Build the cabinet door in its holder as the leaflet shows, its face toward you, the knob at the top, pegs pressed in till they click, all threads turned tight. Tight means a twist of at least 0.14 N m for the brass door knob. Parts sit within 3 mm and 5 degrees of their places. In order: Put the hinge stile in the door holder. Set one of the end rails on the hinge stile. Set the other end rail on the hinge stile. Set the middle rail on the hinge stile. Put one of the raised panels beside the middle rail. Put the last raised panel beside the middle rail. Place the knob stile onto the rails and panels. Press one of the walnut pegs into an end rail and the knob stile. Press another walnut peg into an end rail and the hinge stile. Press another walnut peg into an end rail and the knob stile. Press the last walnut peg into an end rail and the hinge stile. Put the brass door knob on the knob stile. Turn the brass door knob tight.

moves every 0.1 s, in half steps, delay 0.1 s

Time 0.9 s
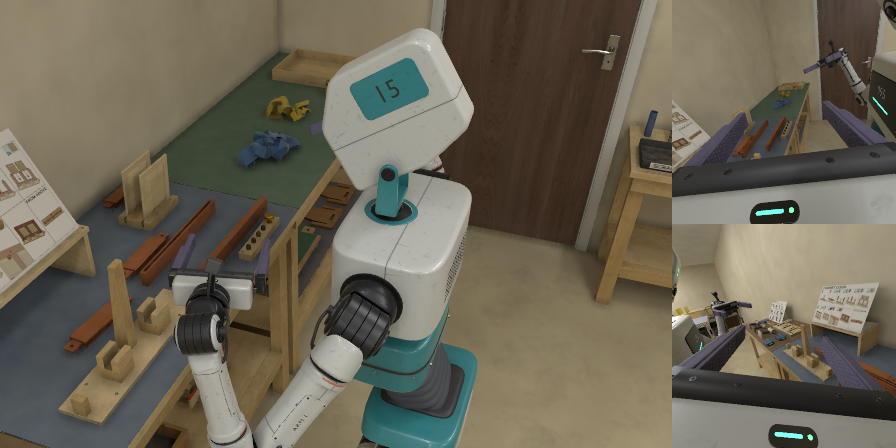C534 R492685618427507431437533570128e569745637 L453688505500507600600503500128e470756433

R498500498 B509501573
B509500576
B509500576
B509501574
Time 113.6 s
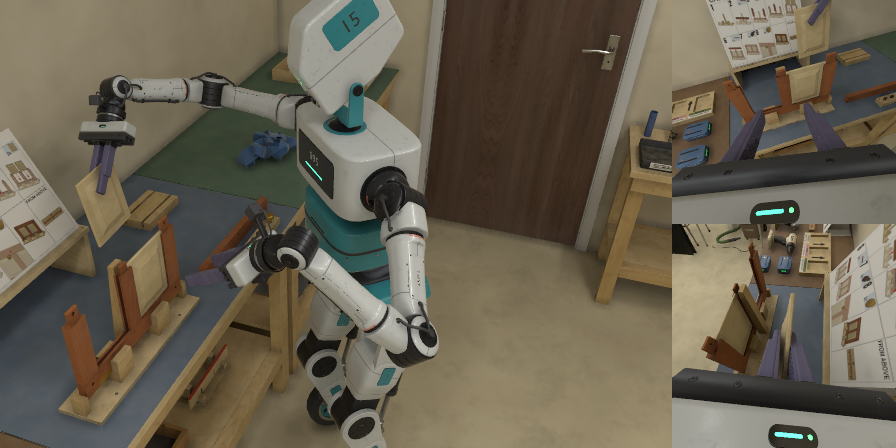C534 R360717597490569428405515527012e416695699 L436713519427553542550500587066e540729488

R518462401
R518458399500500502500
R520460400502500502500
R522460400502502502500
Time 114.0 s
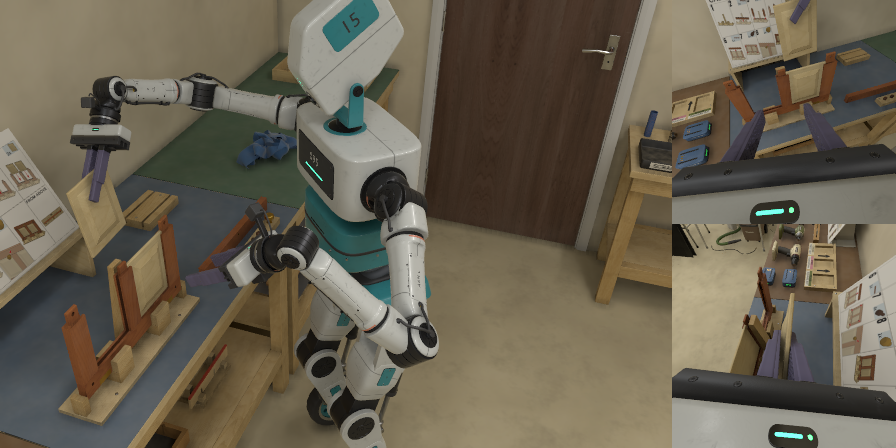C534 R364709574490570429405515527012e412689682 L436713519427553542550500587066e540729488

R520462400502502504500
R520462400
R522462400502502504500
R524464400501502506500
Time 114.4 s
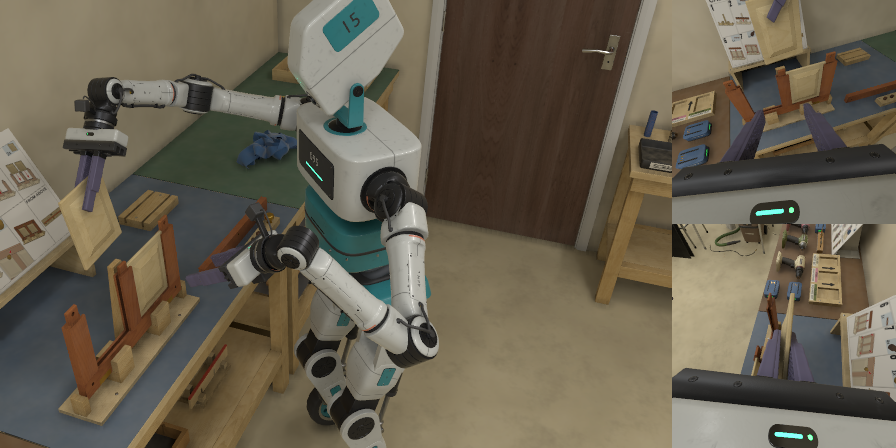C534 R369701552489571430405513528012e412681662 L436713519427553542550500587066e540729488

R530464403499502506500
R541466412499504508500
R549470423499504510500
R538486436499504512500
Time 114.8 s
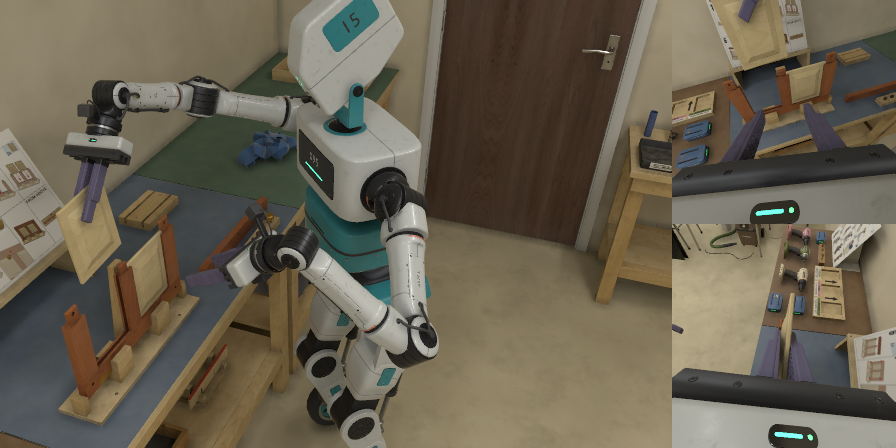C534 R377694531484571431405507530012e419674642 L436713519427553542550500587066e540729488

R519500446499504512500
R498512470499504508500
R485516492499502506500
R486512502
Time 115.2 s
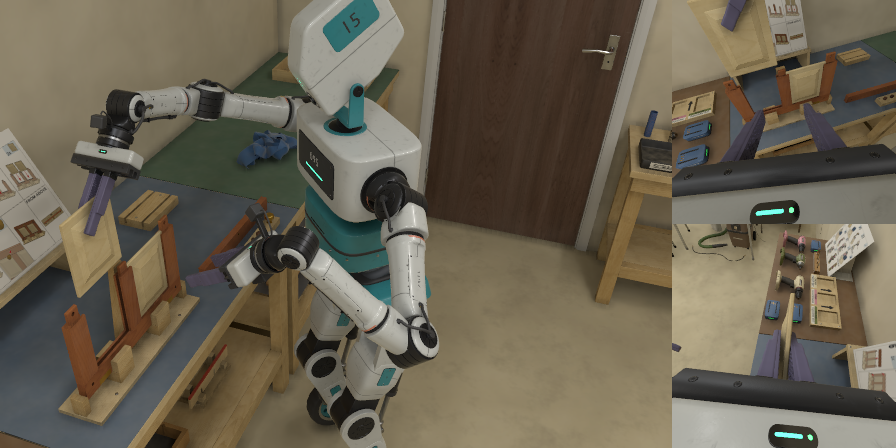C534 R379695522476569431406500533012e423673634 L437713519427553542550500587066e540729488

hold
hold
hold
R500500502
R500504504
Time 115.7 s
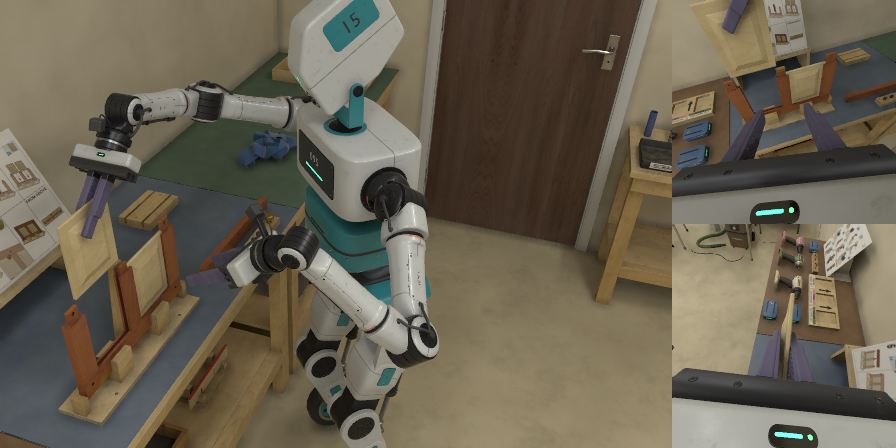C534 R379695522476569431406500533012e422674634 L437713519427553542550500586066e540729488

R499508506
R500510504
R500510502
R500508502
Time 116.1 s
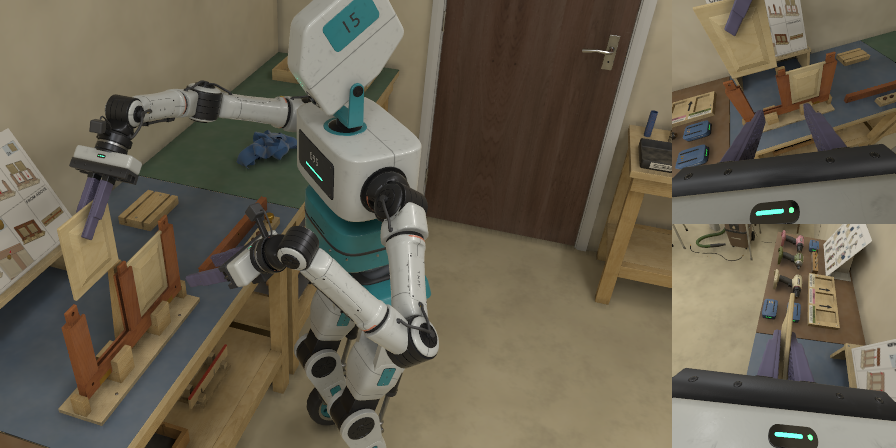C534 R378697523476569431406500533012e421675636 L436713519427553542550500586066e540729488

R500508500
R500506498
R498506496
R497504494
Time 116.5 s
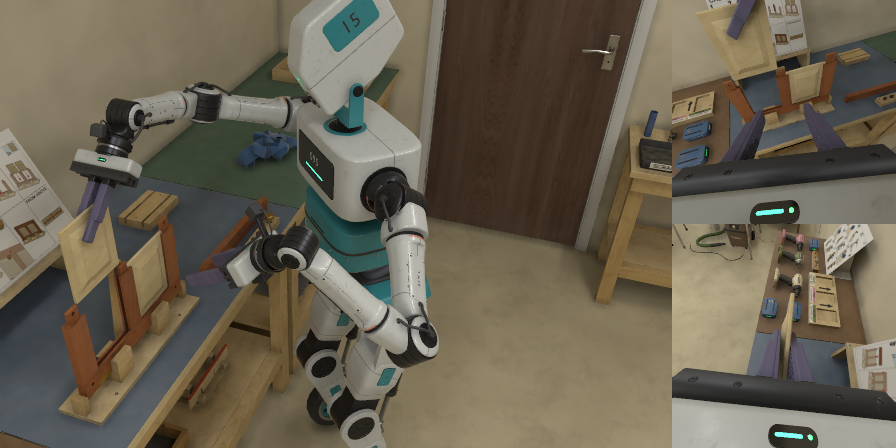C534 R378699523476569431406500533012e421675636 L436713519427553542550500586066e540729488

R499506494
R502508496
R502508500
R500508502
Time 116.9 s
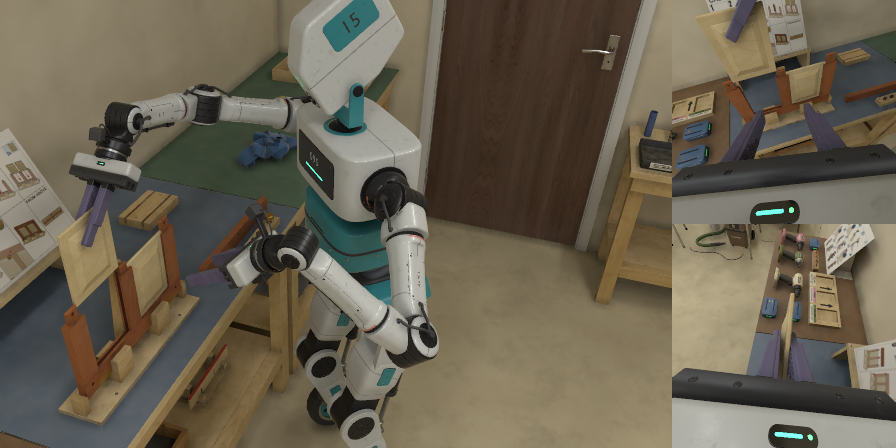C534 R378701522476569432406500533012e421676635 L436713519427553542550500586066e540729488

R500510502
R500510502
R500508502
R500508502
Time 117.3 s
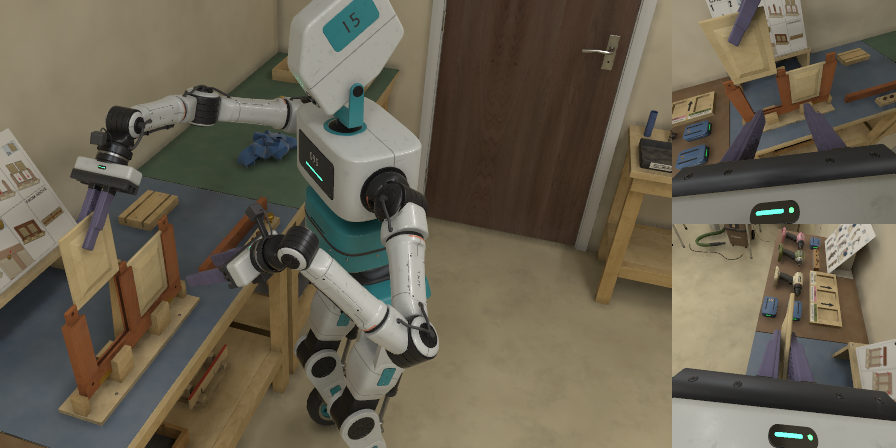C534 R378703522476569431406500533012e420677636 L436713519427553542550500586066e540729488

R500510502
R500510502
R502510500
R502510500
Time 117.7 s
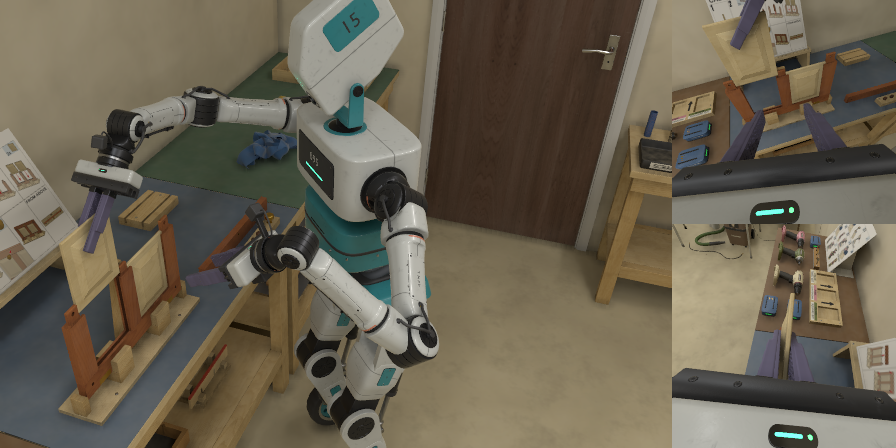C534 R378705523476569431406500533012e419678637 L436713519427553542550500586066e540729488

R500510500
R500510500
R500506500
hold
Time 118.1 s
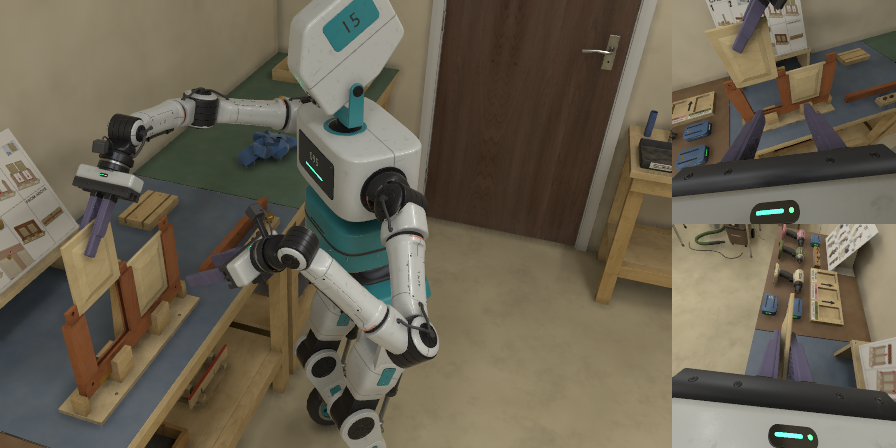C534 R378707522476569431406500533012e419680637 L436713519427553542550500586066e540729488

hold
hold
R502506500
R502514500
R500524502500498502500
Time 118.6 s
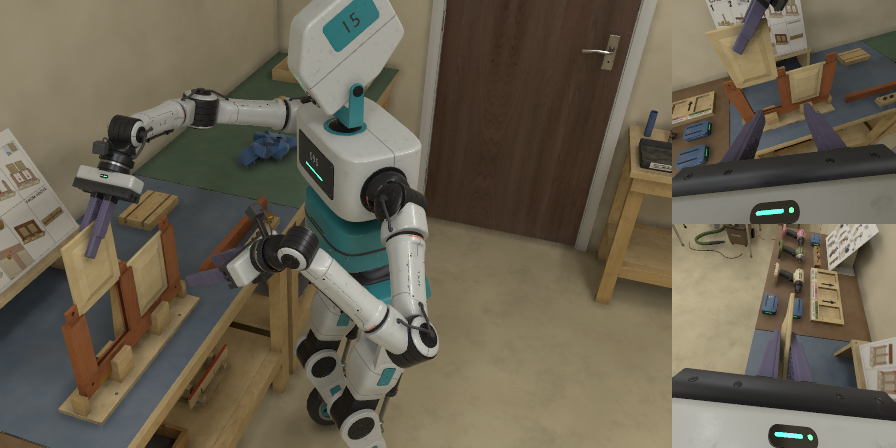C534 R378709522476569431406500533012e418680638 L437713519427553542550500586066e540729488

R498530502
R500536500
R500540500
R500544500e495512507
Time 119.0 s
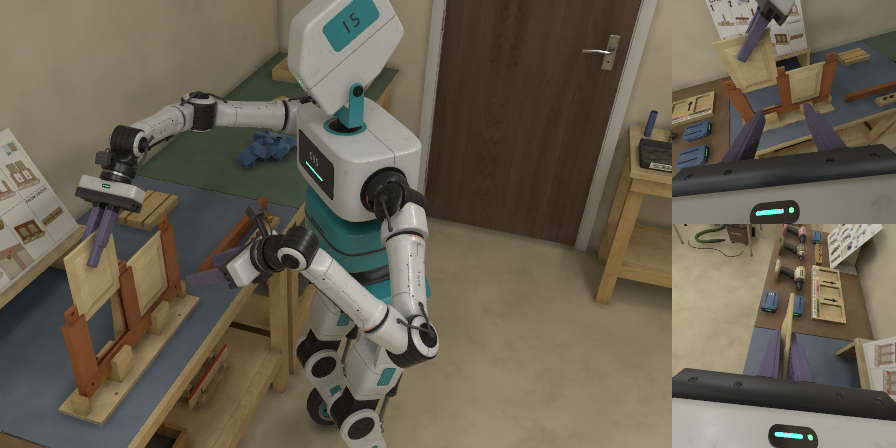C534 R378715523476568431405499532012e417683639 L436713519427553542550500586066e540729488

R500544502
R500544502
R500546500
R500546500
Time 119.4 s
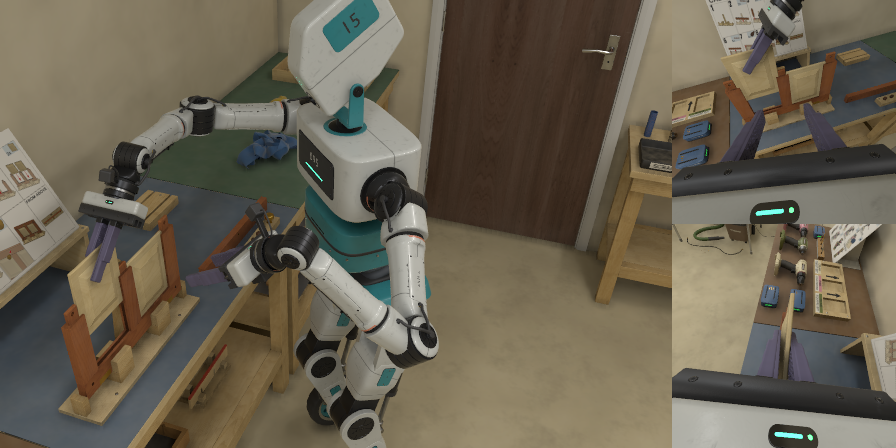C534 R378725523476568431405499532012e416687641 L437713519427553542550500586066e540729488

R500544502
R500546502
R500544500
R500540500
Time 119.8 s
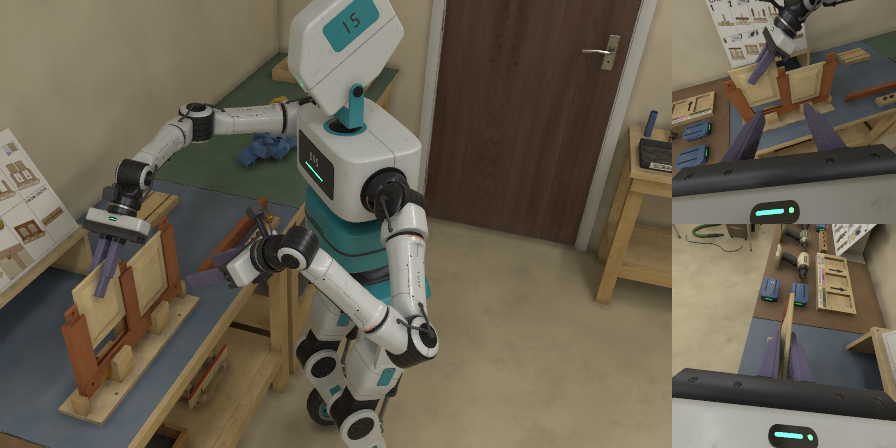C534 R378735523476568431405499532012e415692641 L437713519427553542550500586066e540729488

R500534500
R500530502
R500522502
R500516500
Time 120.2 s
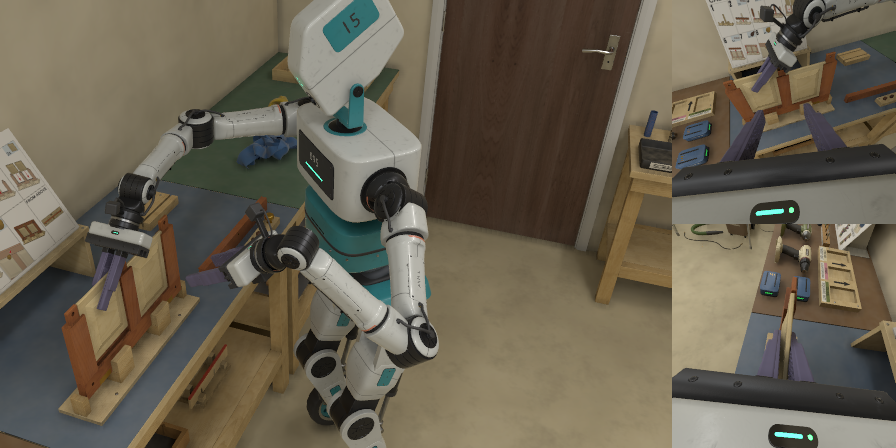C534 R378743523476568431405499532012e415696641 L436713519427553542550500586066e540729488

R500512500502500500500
R500510500
R500510500
R498510500
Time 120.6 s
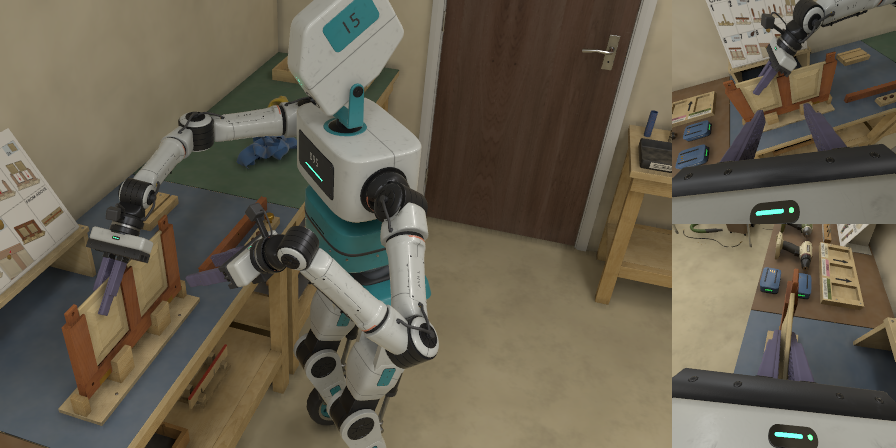C534 R378746523476569432405499532012e415697641 L437713519427553542550500586066e540729488

R498510502
hold
hold
hold
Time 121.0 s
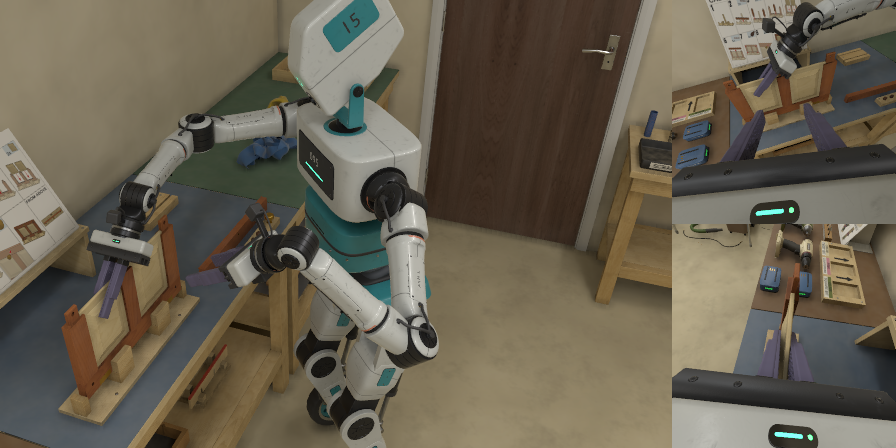C534 R378748523476569431405500532012e415698641 L437713519427553542550500586066e540729488

hold
R500502500500500500522
hold
hold
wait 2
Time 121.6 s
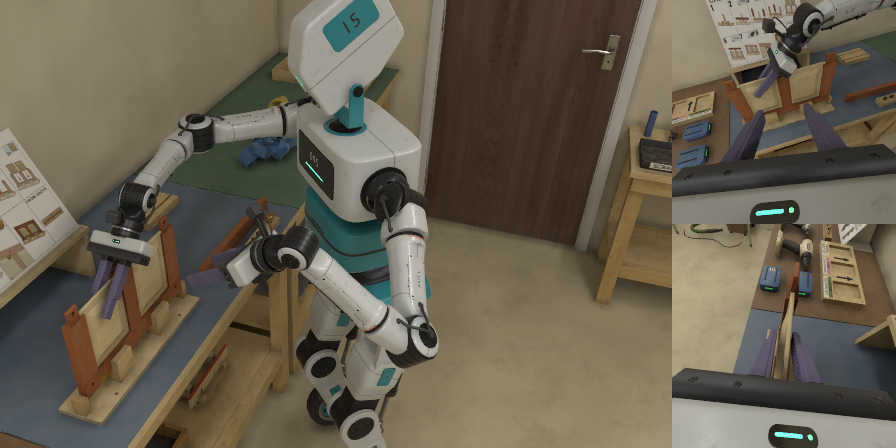C534 R378748523476569431405500532034e415698641 L436713519427553542550500586066e540729488

hold
hold
hold
R503488510500500500510
R507478523
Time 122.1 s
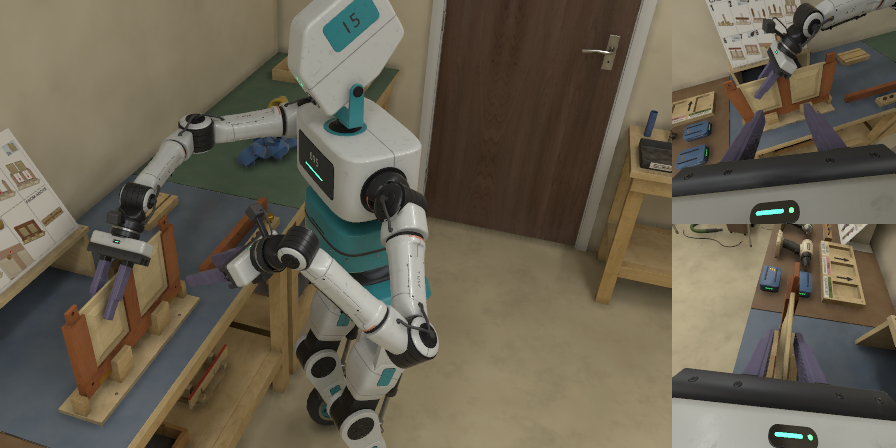C534 R378748523476569431405500532034e415698641 L436713519427553542550500586066e540729488

R512466534
R515458542
R518446552
R521436557
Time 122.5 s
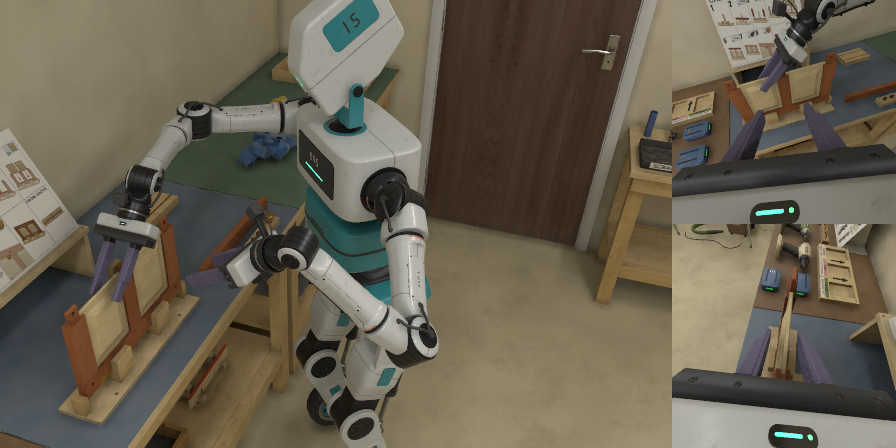C534 R381740531476569431405499533044e412694650 L437713519427553543550500586066e540729488

R517420546
R512410534
R511406529
R510408535
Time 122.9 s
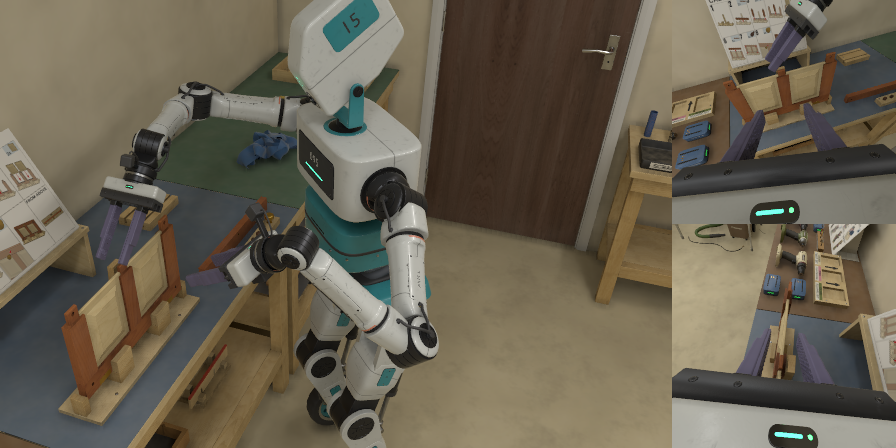C534 R384722541476568431405499532044e411685660 L437713519427553543550500586066e540729488

R512420554e508458547
R512436568
R512462582
R511490592
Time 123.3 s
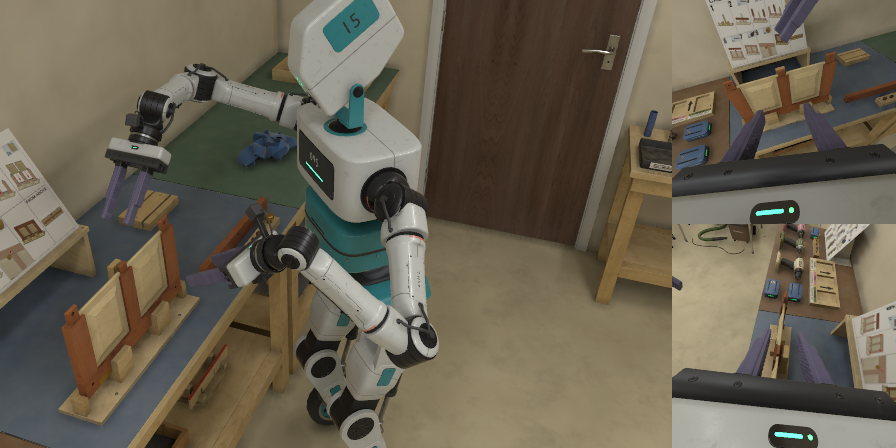C534 R387705554476568431405499532044e413677671 L437713519427553543550500586066e540730488

R511506594
R510508586
R510502572
R507494557
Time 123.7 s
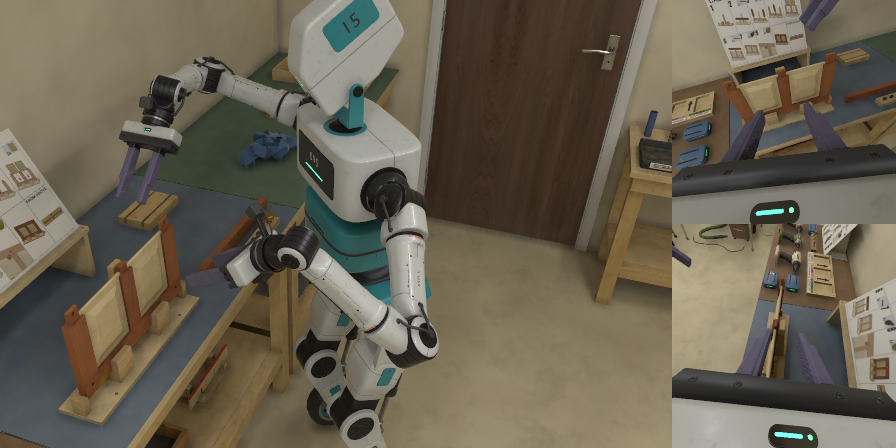C534 R389706573476568431405499533044e416679690 L437713519427553543550500586066e540729488

R505490541
R505490527
R503494512
R500498504
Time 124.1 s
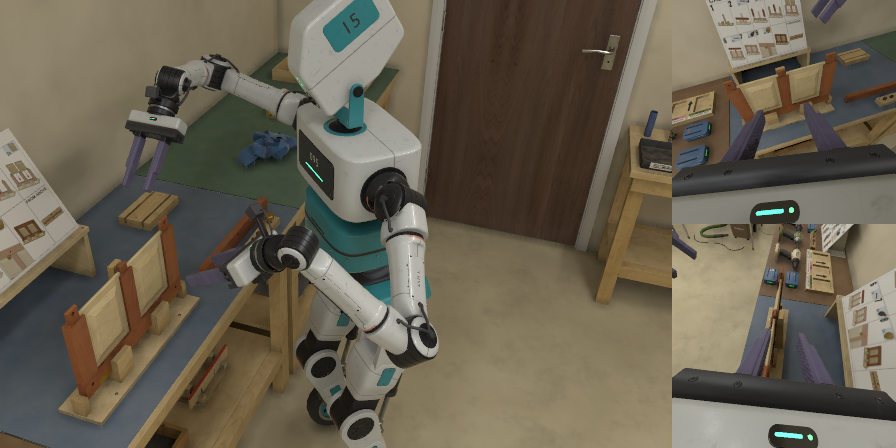C534 R390704582476569431405499532044e418680699 L437713519427553543550500586066e540729488

hold
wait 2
R502500498
R504502497500498500500
R511504493500496500500
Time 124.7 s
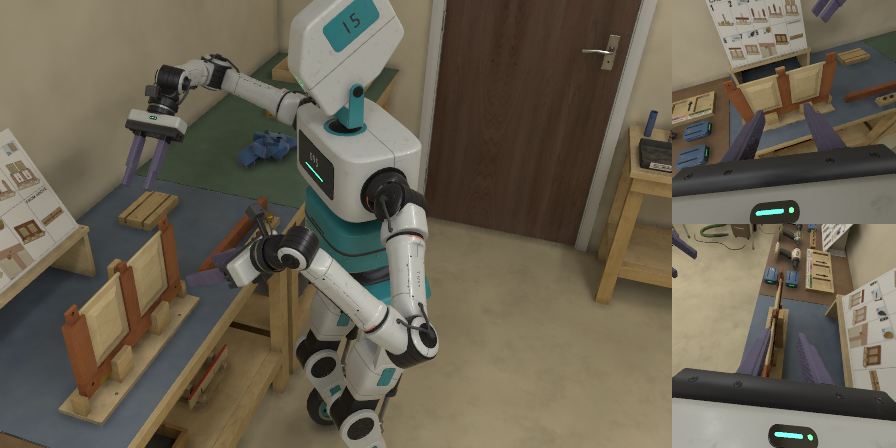C534 R390704582476569431405500532044e418680698 L437713519427553542550500586066e540729488

R515508490500494500500
R520510486500490500500e493514491
R526510485500488500500e490522487
R530512483500486500500e488528484
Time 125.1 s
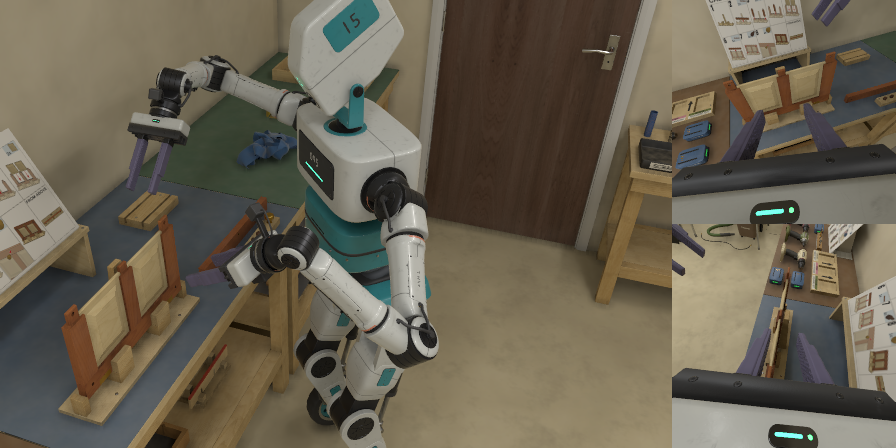C534 R394705579481569430404500526044e417683697 L437713519427553542550500586066e540729488

R535512480500484500500e488530484
R539512480498482498500e488532480
R543512481498480498500e488538480
R545512481496478500500e490540483
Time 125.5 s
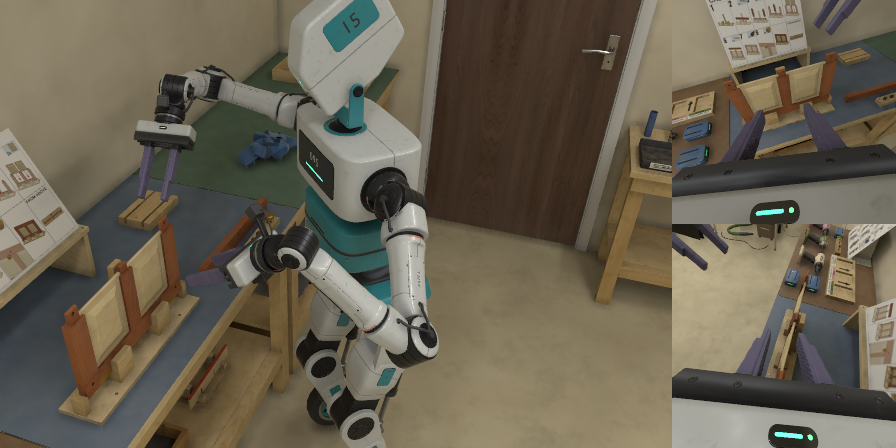C534 R401707575489569428401500516044e415688694 L437713519427553542550500587066e540729488

R547510481494478499500e490550481
R548508484492478497500e492556481 Le500502500
R546506487490478497500e496558483
R544504489488478497500e498564480
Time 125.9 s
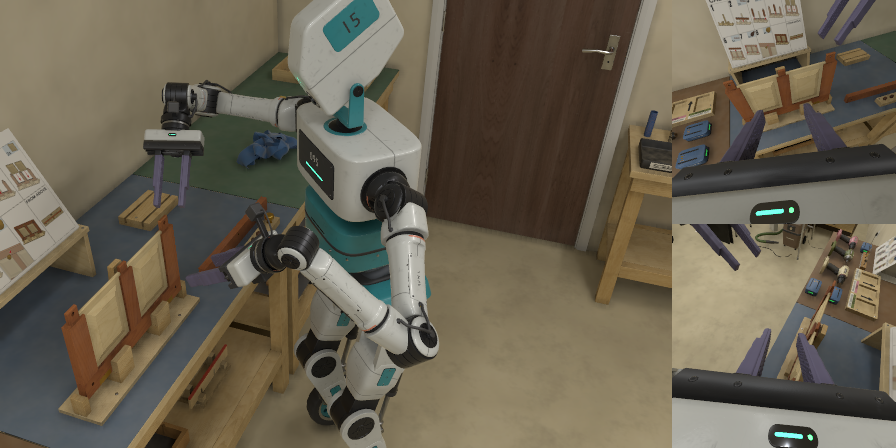C534 R413710571503565424400501497044e413702689 L437713519427553542550500586066e540730488

R543502493488478497500e502570482
R536502498486480498500e508574483
R532500504484482498500e514578486
R525500509482484496500e520580488
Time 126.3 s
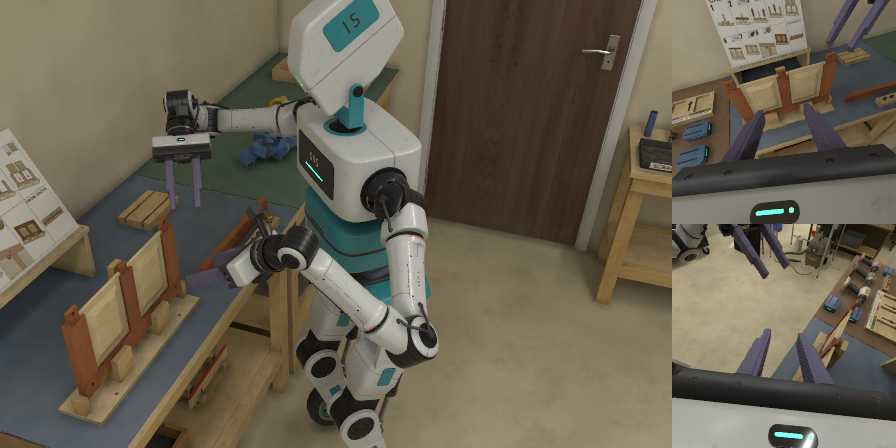C534 R421710570517557419402502481044e414718685 L437713519427553542550500586066e540729488

R516500516480486496500e525580489
R508502521480488496500e533584494
R499506526480494496500e541584497
R494512534480498496500e548584500
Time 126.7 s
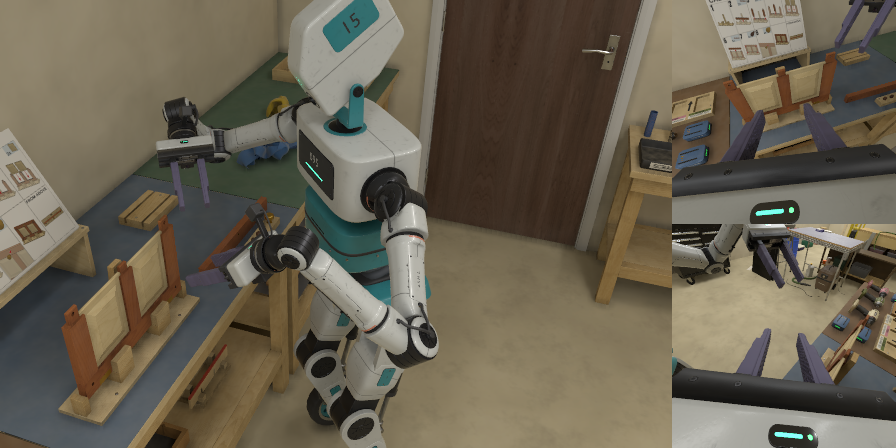C534 R424710574526545415404501472044e419732684 L437713519427553542550500586066e540729488

R487518541480500496500e556580503
R478524546482504496500e564576506
R475532553484508498500e570572508
R473540559486512498500e575566511
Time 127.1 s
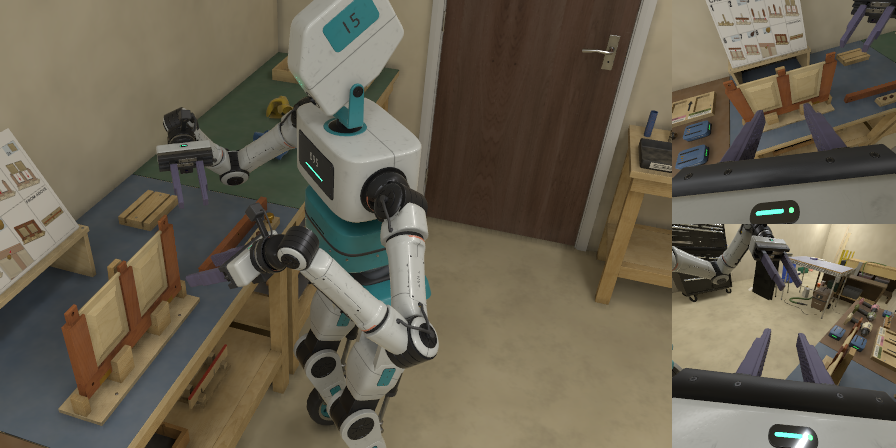C534 R420715584525529408404500474044e436754685 L436713519427553543550500586066e540729488

R472548565488514497500e581560514
R473556571492516497500e585552516
R477562576496518498500e586544518
R482568580500520498500e590536521
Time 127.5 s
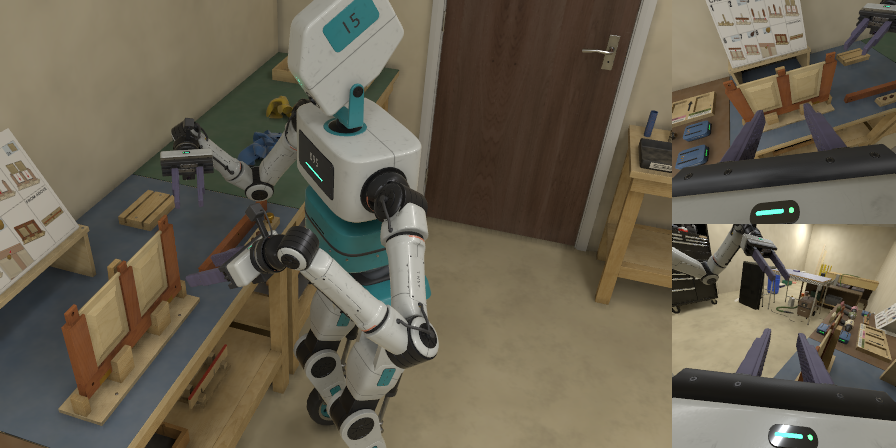C534 R415724597516522404401500483044e450764688 L437713519427553543550500586066e540729488

R488572585502522498500e592528521
R494574588506522499500e592520521
R501574589510520497500e588512523
R509572590512520497500e586506522
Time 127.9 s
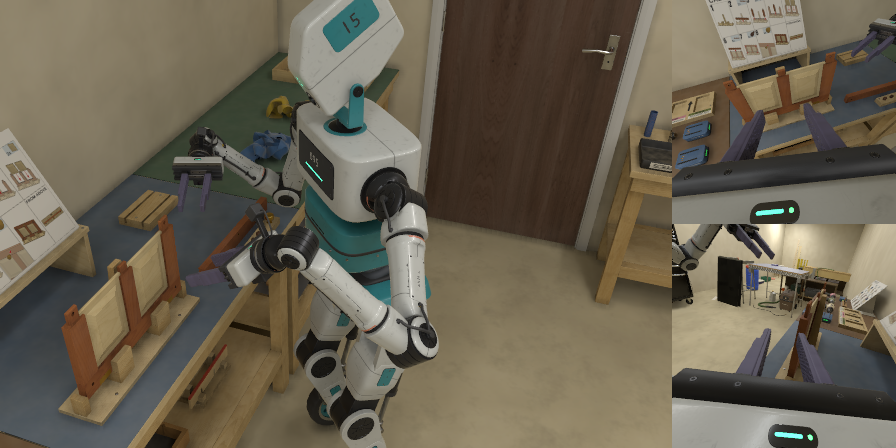C534 R412740617500522402400501500044e471770693 L437713519427553543550500586066e540729488

R515568590514518498500e584500520
R522564589516518498500e580494520
R528560588517516496500e576490519
R532554582517514496500
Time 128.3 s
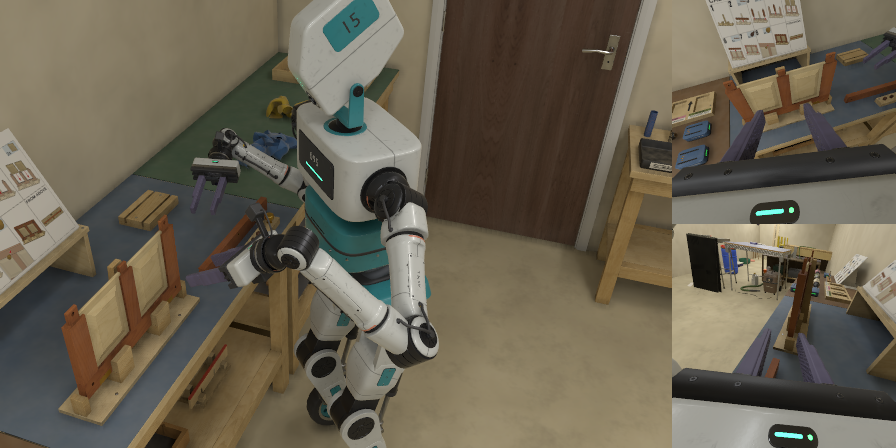C534 R415755637485532406401502516044e491771697 L436713519427553543550500586066e540729488

R533548578519512496500
R534542573519510496500
R534534567517510496500
R533528560517508496500
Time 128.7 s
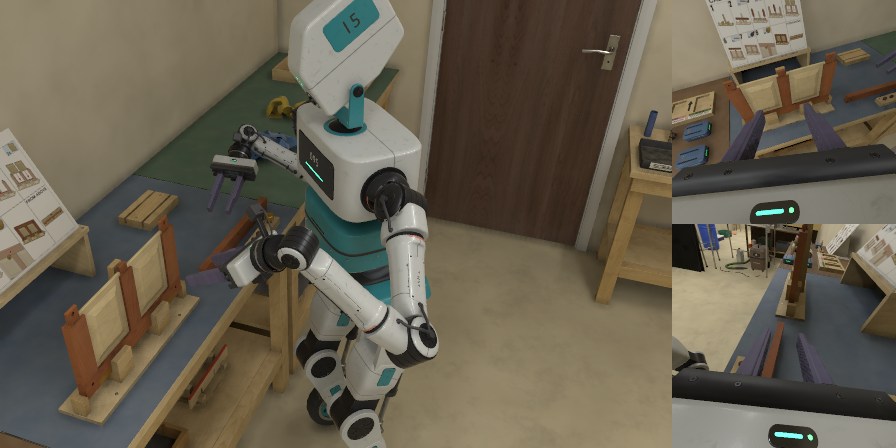C534 R423766655477544413404501526044e506767701 L437713519427553543550500586066e540729488

R532524552514506498500
R527518544512506497500
R524514537510504497500
R519510528508502497500
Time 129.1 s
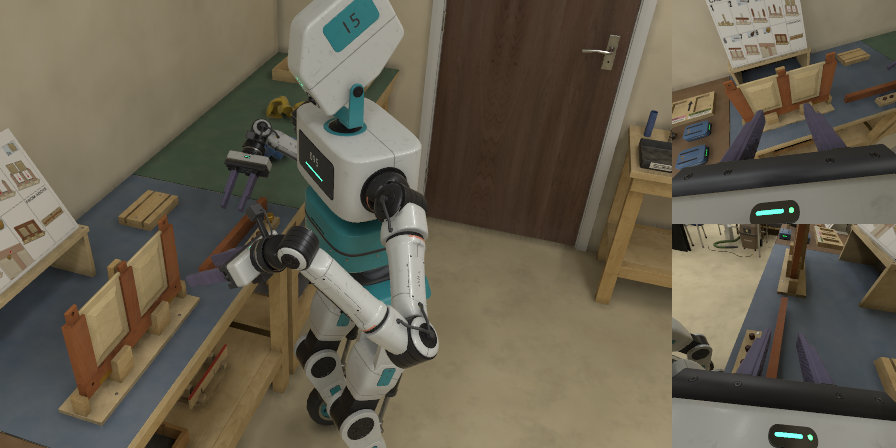C534 R430772668473555421405500533044e517762702 L437713519427553542550500586066e540729488

R514508520506502499500
R507504511
R503502504502500498500
R500500500
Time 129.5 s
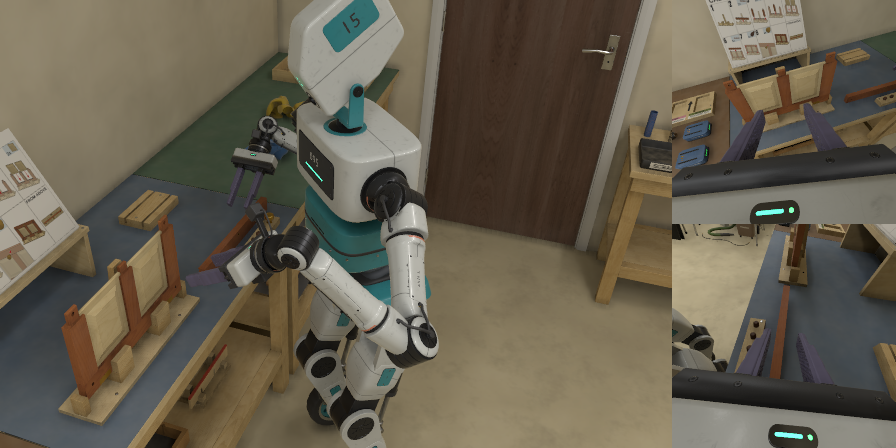C534 R433773672472558423406500534044e519761703 L437713519427553542550500586066e540729488

hold
hold
R500510496504500498500e505494507
R501522494510500497500e512486514
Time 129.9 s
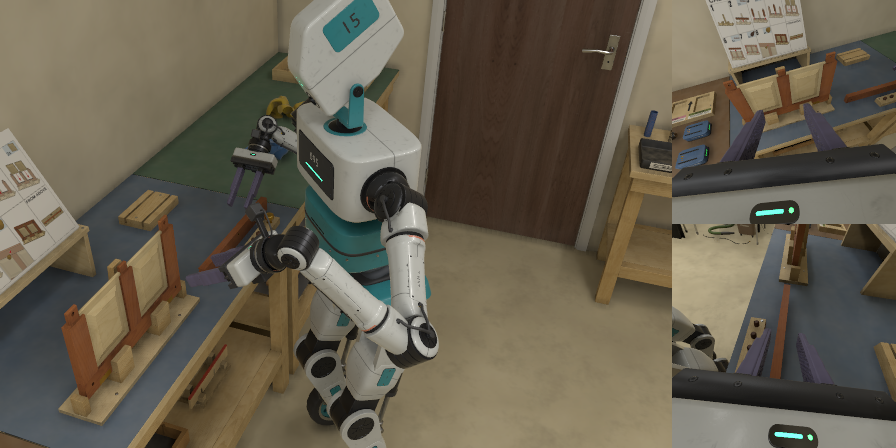C534 R433773672473559424406500534044e518761703 L437713519427553542550500586066e540729488

R501532492517502494500e514480520
R499542488521502492500e508484515
R496550481521500494500
R493552475517500494500
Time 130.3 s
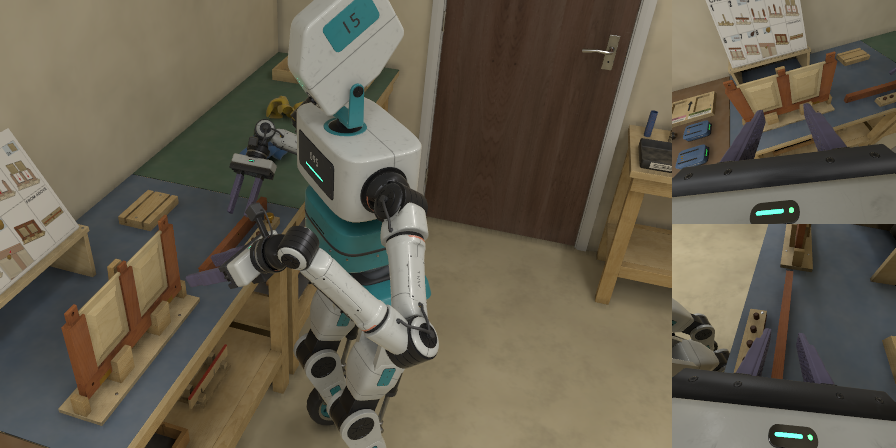C534 R433780670475568431406500534044e521757706 L437713519427553542550500586066e540729488

R493544473
R491534475
R494524481
R495514487
